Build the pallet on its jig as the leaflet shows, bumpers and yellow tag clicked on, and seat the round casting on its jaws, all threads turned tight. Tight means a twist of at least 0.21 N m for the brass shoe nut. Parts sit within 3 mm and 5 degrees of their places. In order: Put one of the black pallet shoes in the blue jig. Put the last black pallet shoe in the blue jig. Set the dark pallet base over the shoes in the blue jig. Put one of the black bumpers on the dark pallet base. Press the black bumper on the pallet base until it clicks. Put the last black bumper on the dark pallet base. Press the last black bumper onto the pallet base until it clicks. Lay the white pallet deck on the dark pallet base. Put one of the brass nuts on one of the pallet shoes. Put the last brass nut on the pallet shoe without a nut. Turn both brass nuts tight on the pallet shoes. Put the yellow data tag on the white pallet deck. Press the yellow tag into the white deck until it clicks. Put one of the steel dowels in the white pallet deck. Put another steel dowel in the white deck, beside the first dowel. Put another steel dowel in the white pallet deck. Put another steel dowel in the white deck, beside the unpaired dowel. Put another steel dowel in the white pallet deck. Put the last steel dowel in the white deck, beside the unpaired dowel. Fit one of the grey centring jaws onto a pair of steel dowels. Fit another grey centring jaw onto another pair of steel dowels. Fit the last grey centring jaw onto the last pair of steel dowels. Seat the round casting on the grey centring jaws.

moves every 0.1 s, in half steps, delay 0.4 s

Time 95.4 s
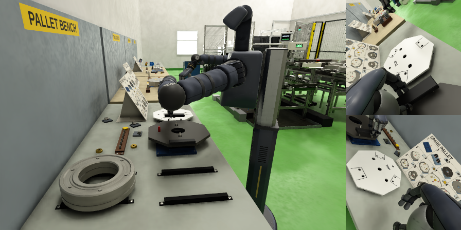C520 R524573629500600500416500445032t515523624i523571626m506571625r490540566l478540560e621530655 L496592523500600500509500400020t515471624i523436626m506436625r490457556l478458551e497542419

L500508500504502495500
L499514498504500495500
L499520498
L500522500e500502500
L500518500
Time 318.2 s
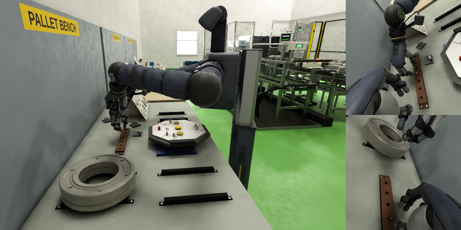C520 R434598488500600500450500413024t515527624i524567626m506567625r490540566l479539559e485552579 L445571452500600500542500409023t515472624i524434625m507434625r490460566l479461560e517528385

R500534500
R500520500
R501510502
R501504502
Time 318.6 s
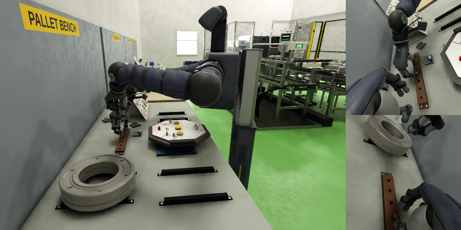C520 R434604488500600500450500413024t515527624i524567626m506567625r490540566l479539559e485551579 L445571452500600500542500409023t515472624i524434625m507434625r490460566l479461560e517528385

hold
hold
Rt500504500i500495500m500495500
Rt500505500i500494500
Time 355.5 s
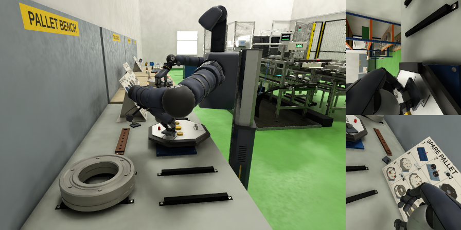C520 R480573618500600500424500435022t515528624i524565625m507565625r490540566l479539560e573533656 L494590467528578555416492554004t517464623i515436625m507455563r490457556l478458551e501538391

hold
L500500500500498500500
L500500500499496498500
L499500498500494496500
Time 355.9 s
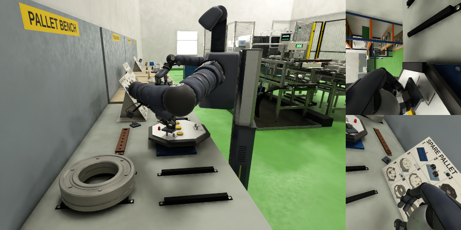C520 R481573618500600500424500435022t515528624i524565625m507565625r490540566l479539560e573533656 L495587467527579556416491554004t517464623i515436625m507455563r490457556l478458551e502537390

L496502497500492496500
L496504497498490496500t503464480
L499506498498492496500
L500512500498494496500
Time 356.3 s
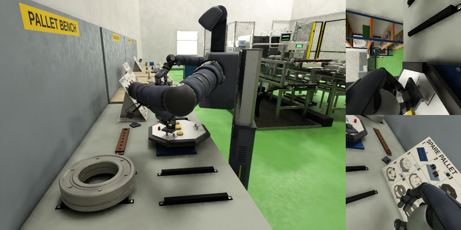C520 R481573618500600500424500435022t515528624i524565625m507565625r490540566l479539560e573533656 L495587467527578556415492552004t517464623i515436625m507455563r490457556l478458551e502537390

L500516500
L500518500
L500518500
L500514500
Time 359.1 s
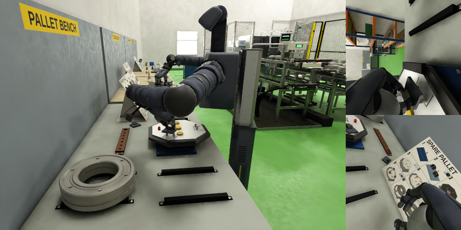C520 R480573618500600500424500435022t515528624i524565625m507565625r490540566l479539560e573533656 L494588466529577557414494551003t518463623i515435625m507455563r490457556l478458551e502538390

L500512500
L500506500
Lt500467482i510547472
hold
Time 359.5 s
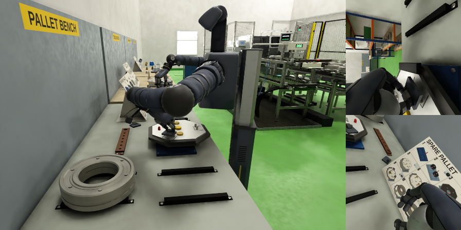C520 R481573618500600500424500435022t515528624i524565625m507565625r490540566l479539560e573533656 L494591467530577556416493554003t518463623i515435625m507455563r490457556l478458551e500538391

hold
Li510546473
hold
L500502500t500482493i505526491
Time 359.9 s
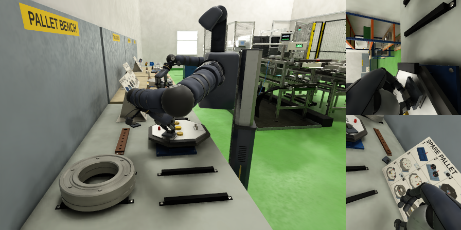C520 R481573618500600500424500435022t515528624i524565625m507565625r490540566l479539560e573533656 L494592467530577556416493554003t518463623i515435625m507455563r490457556l478458551e500538391

Lt501500500i500501500
L499504498501500502500t500501500i499498500
L496506497t499501499i498496500
Lt499502499i499495500
Lt499508500i500494500m500501503r500501502l500501501
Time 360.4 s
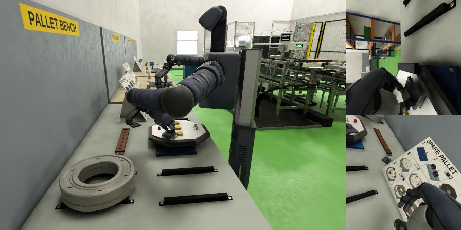C520 R481573618500600500424500435022t515528624i524565625m507565625r490540566l479539560e573533656 L494592467530577556416494554003t518463623i516435625m507455563r490457556l478458551e500538391

L500502500t498509501i500494500m500501506r500503503l501503503
Li501495500m499500507r500501505l500502505
Li501496500m499500506r500501503
Lm499500506r500500502
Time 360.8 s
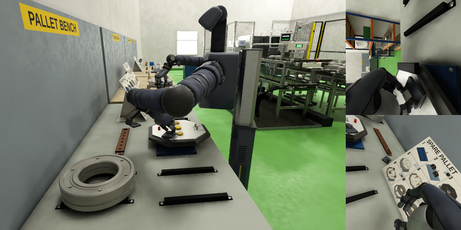C520 R480573618500600500424500435022t515528624i524565625m507565625r490540566l479539560e573533656 L494592467530577557416493553008t518467623i515432625m507455563r490457556l478458551e500538391

Lt499501500m500500502r500499504l500499503
Lm500500502r500500504
Li500499501m500500502l501500502
Lm500500502l501500501
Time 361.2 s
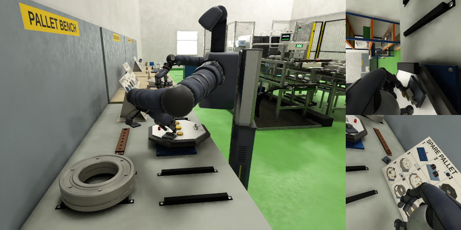C520 R481573618500600500424500435022t515528624i524565625m507565625r490540566l479539560e573533656 L494593467529577556416493553019t516475624i515427625m506456570r490459560l478461555e500538391

Li501500501r500501501
Lr500501501l500500501
hold
L500496500i500501500r500500501l500501501
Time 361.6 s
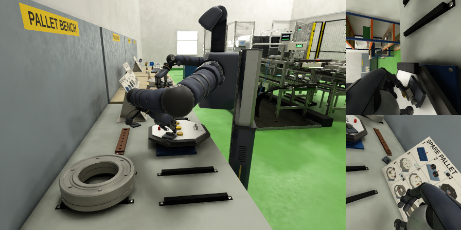C520 R481573618500600500424500435022t515528624i524565625m507565625r490540566l479539560e573533656 L494593467529577556416493553020t515476624i515426625m506457573r490459564l478460558e500538391

L500486500
L496466500
L487446500i500503500
L464442501i500504500
L434448503
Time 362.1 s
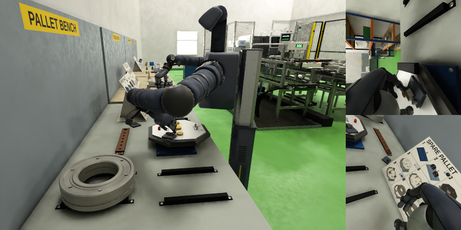C520 R481573618500600500424500435022t515528624i524565625m507565625r490540566l479539560e573533656 L494592467529577556416493553020t515476624i516427626m506457574r490460566l479461559e500538391

L417460505498496496500
L416474503492488493500
L431486502485476488500
L452492503477464483500
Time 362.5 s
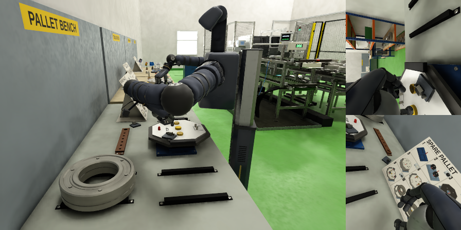C520 R481573618500600500424500435022t515528624i524565625m507565625r490540566l479539560e573533656 L490582466529577556416493553018t515476624i516429626m506457574r490460566l479461560e499537391

L468494503472458481500e485496510
L474496502472454481500
L474496502475454482500
L477498503475454482500
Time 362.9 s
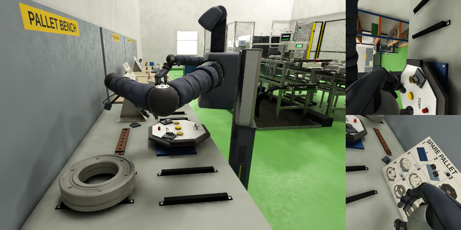C520 R480573618500600500424500435022t515528624i524565625m507565625r490540566l479539560e573533656 L473576467528579554411501545018t515476624i516431626m506457574r490460566l479461560e489539398

L480496504476452483500
L480496501475452486500
L480496501476450488500
L480498501477450487500
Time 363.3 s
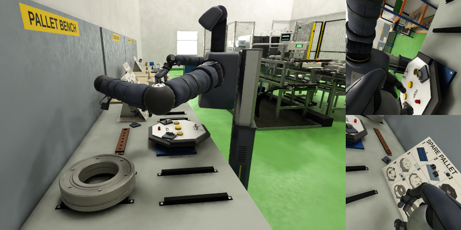C520 R481573618500600500424500435022t515528624i524565625m507565625r490540566l479539560e573533656 L466575467524586546403521511018t515476624i516431626m506457574r490460566l479461560e487539399

L481498503478450489500
L481498503479450491500
L480496501480448492500
L480496501480448492500
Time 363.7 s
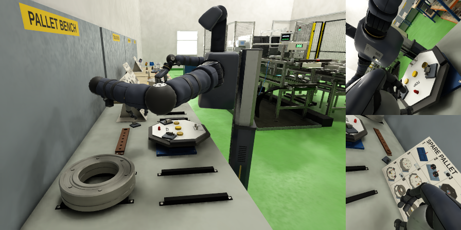C520 R481573618500600500424500435022t515528624i524565625m507565625r490540566l479539560e573533656 L461574467519591537410531470018t515476624i516431626m506457574r490460566l479461560e488538398

L483496502481448494500
L481498503482448496500
L480498504482448496500
L479498502483446498500
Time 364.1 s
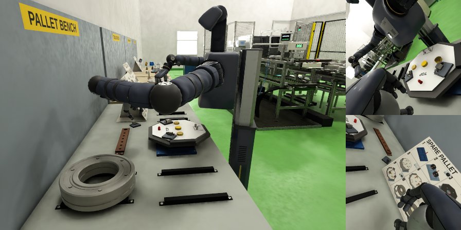C520 R480573618500600500424500435022t515528624i524565625m507565625r490540566l479539560e573533656 L456574468514595528431529434018t515476624i516431626m506457574r490460566l479461560e493537395

L479498502484446499500
L479498502484446499500
L476498501483446502500
L472498503484446504500
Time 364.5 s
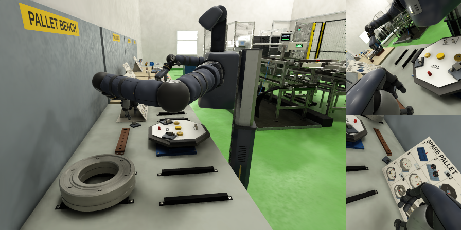C520 R481573618500600500424500435022t515528624i524565625m507565625r490540566l479539560e573533656 L452574468509598518464520409018t515476624i516431626m506457574r490460566l479461560e498535392

L472498503488452504500
L476498501491460505500
L483498502493474504500
hold
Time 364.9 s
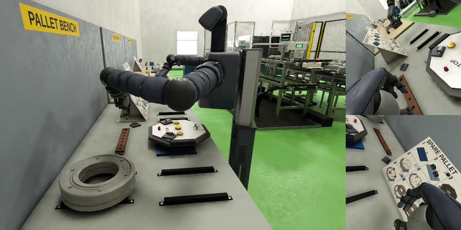C520 R481573618500600500424500435022t515528624i524565625m507565625r490540566l479539560e573533656 L447574468504600508505507400018t515476624i516431626m506457574r490460566l479461560e502533390

L500500500500498500500
hold
hold
L500500500
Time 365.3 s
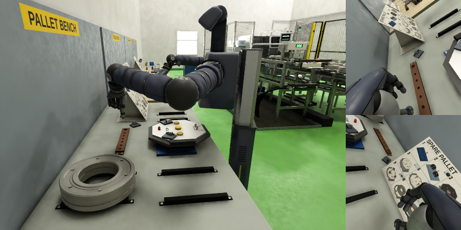C520 R481573618500600500424500435022t515528624i524565625m507565625r490540566l479539560e573533656 L441573468500600501534500406018t515476624i516431626m506457574r490460566l479461560e503532389

B496500503
B487500510
B474500519
B462499529
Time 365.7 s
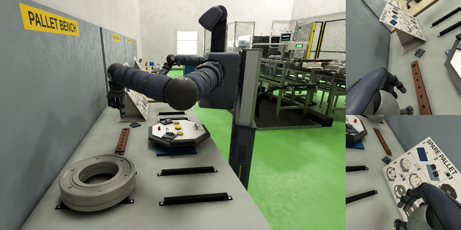C520 R481573618500600500424500435022t515528624i524565625m507565625r490540566l479539560e573533656 L441573468500600501535500406018t515476624i516431626m506457574r490460566l479461560e503532389

R509494495 L511496494 B451498537
B444498541
B440498542
R501500502 L501498502 B439498544
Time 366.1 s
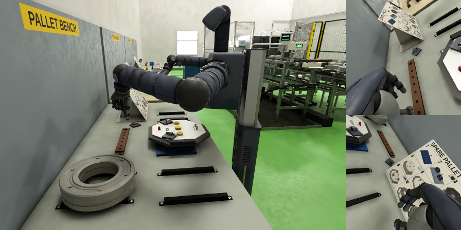C520 R483574613501600499426500432022t515528624i524565625m507565625r490540566l479539560e575533655 L450574462501600500538500408018t515476624i516431626m506457574r490460566l479461560e512532386

B441497544
B445498541
B452498533
B463499526
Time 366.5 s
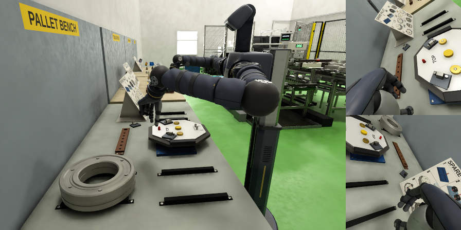C520 R497573596500600500436500424022t515528624i524565625m507565625r490540566l479539560e581533650 L483573442500600501550500413018t515476624i516431626m506457574r490460566l479461560e552532376

B475499518
R493504504 L491504505 B488500508
hold
hold
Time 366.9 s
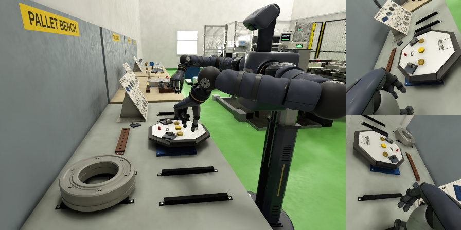C520 R511573582500600500445500416022t515528624i524565625m507565625r490540566l479539560e587533646 L516573427500600501560501420018t515476624i516431626m506457574r490460566l479461560e593532370

hold
hold
hold
hold
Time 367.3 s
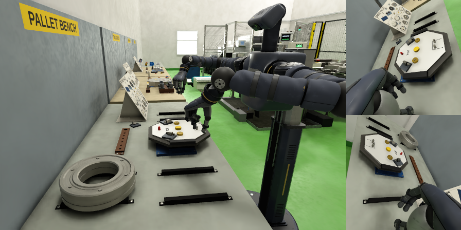C520 R513573581500600500447500415022t515528624i524565625m507565625r490540566l479539560e590533645 L521573426500600501561501421018t515476624i516431626m506457574r490460566l479461560e604532370

hold
hold
hold
hold
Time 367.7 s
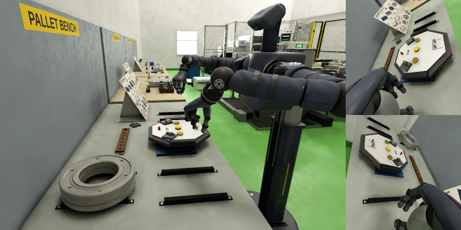C520 R513573581500600500447500415022t515528624i524565625m507565625r490540566l479539560e590533645 L521573426500600501561501421018t515476624i516431626m506457574r490460566l479461560e604532370

Rt500498501i500503502m500498499
Rt500488502i499515503m499489491
Rt500474502i496528502m498481475
Rt500465499i496533498m499482461
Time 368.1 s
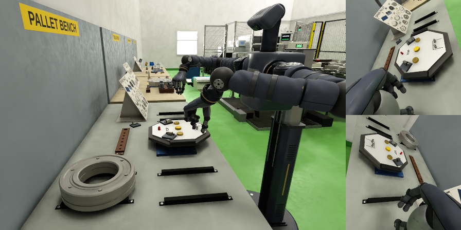C520 R513573581500600500447500415022t515528624i524565625m507565625r490540566l479539560e590533645 L521573426500600501561500421018t515476624i516431626m506457574r490460566l479461560e604532370

Rt500471497i493525496m500491463
Ri495513496m501497479
Rt500493498i496505498m501499490
Rm501499495
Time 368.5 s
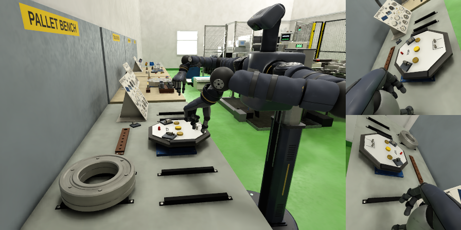C520 R513573581500600500447500415042t515511627i522587628m505550608r490540566l479539560e590533645 L521573426500600501561500421018t515476624i516431626m506457574r490460566l479461560e604532370

hold
Rt500501500i499498500m500500498
R494502497t500510501i499489501
R484506490t500512501i500489501
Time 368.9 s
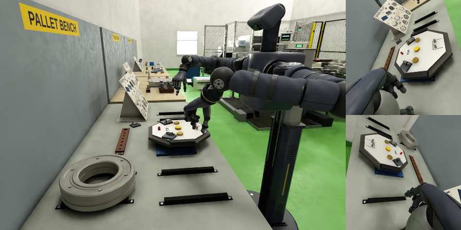C520 R513573581500600500447500415070t515488623i516604624m506544577r490540566l479539560e590533645 L521573426500600501561500421018t515476624i516431626m506457574r490460566l479461560e604532370

R466512482503504501500t500515501i500485501
R447516472504506503500t500513500i500486500
R430522462505508504500t500513500i500487500
R418526455505510506500t500513500i500488500
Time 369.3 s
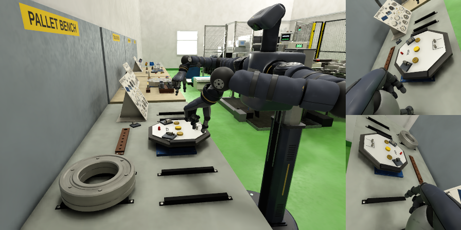C520 R512574580500600500447500415062t515493624i515598625m506544575r490540566l479539560e589533645 L521573426500600501561500421018t515476624i516431626m506457574r490460566l479461560e604532370

R411528452506512508500t500512500i500495500
R409528451508512507500i500495500
R408528449509514509500t500502500i500496500e421516449
R408530449508514511500t500502500
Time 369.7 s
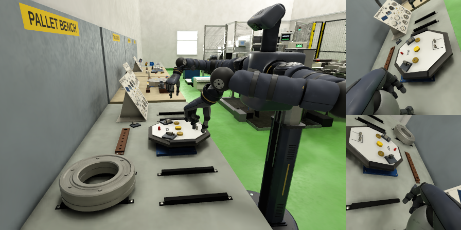C520 R499578573498600503443501418037t515510624i515581625m506544575r490540566l479539560e577538641 L521573426500600501561500421018t515476624i516431626m506457574r490460566l479461560e604532370

R409528451508514511500i500496500m500500499r500500499l500500499
R409528451507514510500t500499500i500499500m500501500r499500500l501500500
R409528451506514511500t500502500i500497500m500501500r500500499
R409528451506514511500t500501500i500501500m500500501r500500501
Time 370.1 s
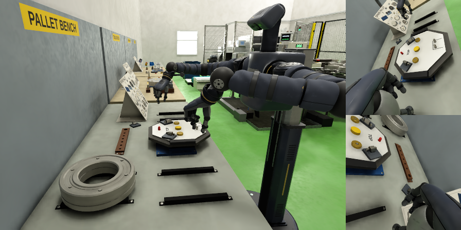C520 R479584562494599509435503424025t515519624i515575625m506543574r490540566l479539560e558543630 L521573426500600501561500421018t515476624i516431626m506457574r490460566l479461560e604532370

R414528452507512510500t500501500
R420526456506508508500i500501500
R434520465504506507500e465500433
R451514476501504506500
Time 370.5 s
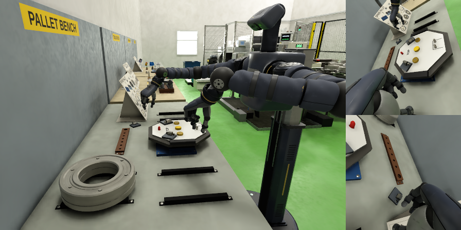C520 R459591551489598514427502431023t515520624i515572625m506544574r490540566l479539560e543547615 L521573426500600501561500421018t515476624i516431626m506457574r490460566l479461560e604533370

R471506488
R488502495
R496500500501500502500
hold
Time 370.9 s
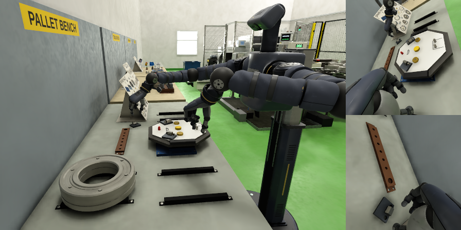C520 R443596542486597519423501436023t515520624i515573625m506544575r490540566l479539560e533549597 L521573426500600501561500421018t515476624i516431626m506457574r490460566l479461560e604533370

hold
R500508500
R501516502
R501530502500502500500
R499540503
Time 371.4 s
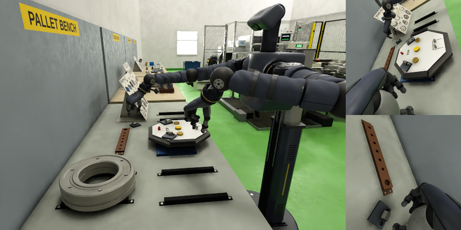C520 R440597541485597519423500436023t515520624i515573625m506544575r490540566l479539560e531549593 L521573426500600501561500421018t515476624i516431626m506457574r490460566l479461560e604533370

R500544500
R500542500
R500530500
R501520502
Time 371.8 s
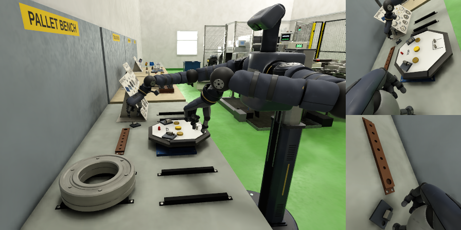C520 R440600542485597519423500437023t515520624i515573625m506544575r490540566l479539560e531550593 L521573426500600501561500421018t515476624i516431626m506457574r490460566l479461560e604533370

R500508500
hold
R502500499
Rt500504500i500496500
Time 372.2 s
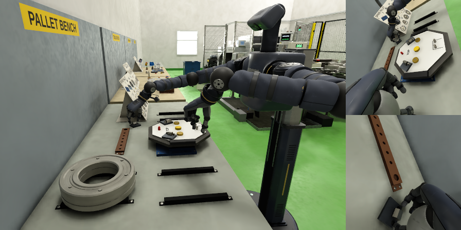C520 R440609542485597519422500437023t515520624i515573625m506544575r490540566l479539560e532554591 L521573426500600501561500421018t515476624i516431626m506457574r490460566l479461560e604533370

Rt500505500i500495500
Rt500505500i500495500
Rt500504500i500501500
Rt500504500
Rt500504500
